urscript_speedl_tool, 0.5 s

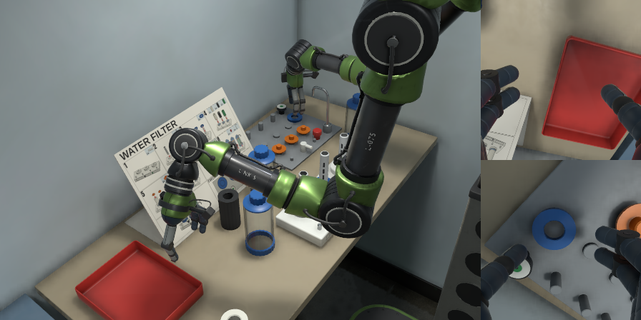R 139 906 1510, 2 100 -3, 20 -3 -98, 65, tips 0 -42 145, 12 41 147, -12 40 147. L -173 804 772, 2 100 3, -50 4 -87, 79, tips 0 49 146, 12 -48 147, -12 -48 147. Base. Camera 1774, -4 60 80, 100 6 0

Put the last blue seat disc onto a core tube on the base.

speedl(in_tool([0.003, -0.005, 0.005, 0.00, 0.00, 0.01]), a=5) # right
rq_move(123) # right
set_thumb([0.000, 0.000, 0.000]) # right
set_index([0.000, 0.000, 0.000]) # right
set_middle([0.000, 0.000, 0.000]) # right
speedl(in_tool([0.000, 0.000, 0.000, 0.00, 0.00, 0.00]), a=5) # left
rq_move(94) # left
set_thumb([0.000, 0.000, 0.000]) # left
set_index([0.000, 0.000, 0.000]) # left
set_middle([0.000, 0.000, 0.000]) # left
set_base([0.000, 0.000, 0.000])
